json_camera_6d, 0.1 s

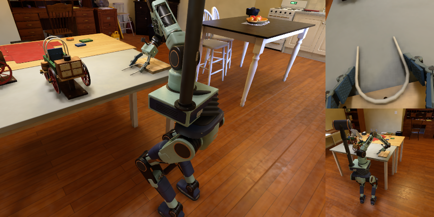R -178 -275 1310, -59 80 -10, -67 -42 61, 102. Base. Camera 1320, 3 -84 -54
{"arm": {"position": [-0.178, -0.275, 1.310], "rotation": [-0.445, -0.424, -0.789, -0.675, -0.420, 0.606], "gripper": 0.102}, "base": [0.000, 0.000, 0.000]}

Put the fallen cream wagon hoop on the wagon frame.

{"arm": {"position": [-0.178, -0.279, 1.307], "rotation": [-0.445, -0.423, -0.789, -0.674, -0.421, 0.606], "gripper": 0.092}, "base": [0.000, 0.000, 0.000]}
